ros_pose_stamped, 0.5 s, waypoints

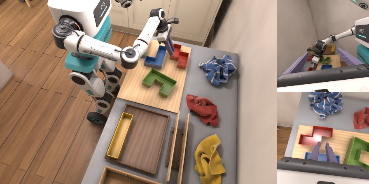R 537 46 95, 44 -3 -90, -5 -100 1, 25. L 370 192 334, 25 -96 -10, -97 -24 -7, 128. Base. Camera 539 -785 935, -13 50 -85, 97 25 0
right_pose: {position: {x: 0.5366, y: 0.0463, z: 0.0949}, orientation: {x: 0.973, y: -0.025, z: 0.229, w: 0.009}}
right_gripper: {position: 0.0245}
left_pose: {position: {x: 0.3704, y: 0.1919, z: 0.3337}, orientation: {x: 0.570, y: -0.475, z: 0.543, w: 0.393}}
left_gripper: {position: 0.1280}
base: {forward: 0.0000, left: 0.0000, turn_left: 0.000}

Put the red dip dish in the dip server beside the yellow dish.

right_pose: {position: {x: 0.5370, y: 0.0564, z: 0.0872}, orientation: {x: 0.973, y: -0.018, z: 0.232, w: 0.005}}
left_pose: {position: {x: 0.3705, y: 0.1918, z: 0.3337}, orientation: {x: 0.570, y: -0.475, z: 0.544, w: 0.393}}
base: {forward: -0.0003, left: 0.0000, turn_left: 0.000}
